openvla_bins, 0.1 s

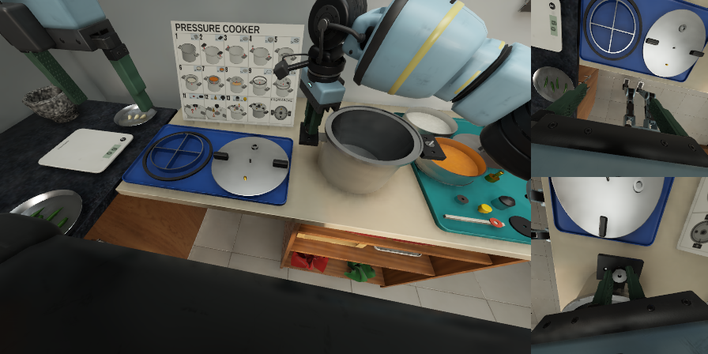R 115 -131 454, 0 59 81, -22 -79 57, 23. L -247 -125 281, 0 60 80, 98 14 -11, 110. Base. Camera 421, 0 -60 -80

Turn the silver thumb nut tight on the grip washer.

128 128 128 128 154 163 0 128 128 128 128 128 128 255 128 128 128
